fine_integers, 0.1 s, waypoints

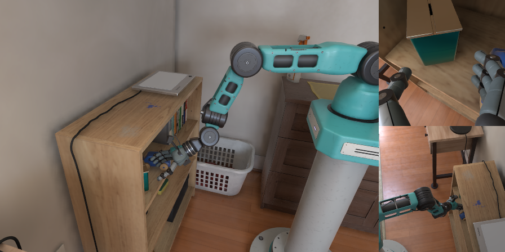R 655 219 62, 72 44 -54, 53 -85 1, 84, tips 0 -50 122, 19 49 123, 0 49 123, -19 48 123. Camera 362 898 638, 23 -85 -47, -96 -28 4
65550,21879,6221,-24475,-7054,-13496,8363,0,-4989,12179,1935,4867,12298,0,4853,12324,-1934,4844,12313

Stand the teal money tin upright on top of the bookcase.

67796,23471,5751,-24445,-7102,-13483,8406,0,-4981,12173,1935,4887,12265,0,4890,12318,-1935,4881,12308
